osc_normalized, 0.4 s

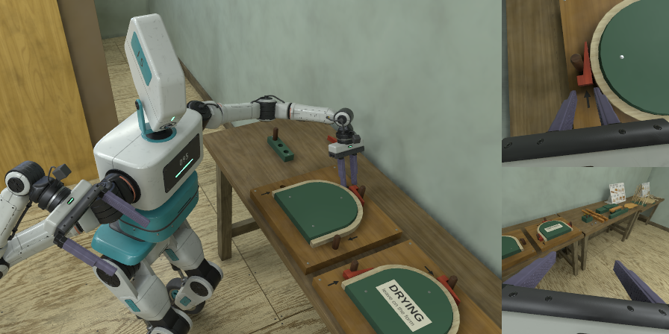R 243 -387 402, 86 11 -50, 8 -99 -8, 128. L 580 467 55, 29 -24 -93, -64 -77 0, 38. Base. Camera 743 -892 1157, -30 72 -62, 91 41 3

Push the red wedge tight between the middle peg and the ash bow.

[-0.004, -0.003, 0.000, 0.000, 0.000, 0.000, -1.00, 0.005, -0.005, 0.000, 0.000, 0.000, 0.000, 0.41, 0.002, -0.001, -0.001]
